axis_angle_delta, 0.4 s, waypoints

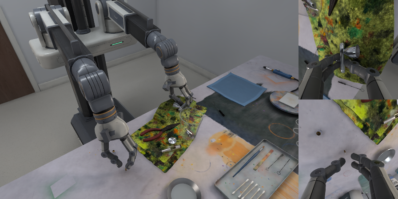R 831 -233 50, 37 1 -93, 62 74 26, 13, tips 0 -16 145, 12 14 147, -12 14 147. L 707 120 12, 32 10 -94, -90 -28 -34, 7, tips 0 -2 140, 12 -26 148, -12 -26 148. Camera 1149 -351 543, -65 44 -62, 59 81 -3

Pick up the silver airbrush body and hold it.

right position: 0.0 0.0 0.0; gripper: 1.3; thumb: 0.0 0.0 0.1; index: 0.0 0.0 0.0; middle: 0.0 0.0 0.0
left position: 0.0 0.0 0.0; rotation: -0.38 0.92 0.11 0.2; gripper: 0.4; thumb: 0.0 0.0 0.0; index: -0.1 0.4 -0.1; middle: 0.1 0.3 -0.1
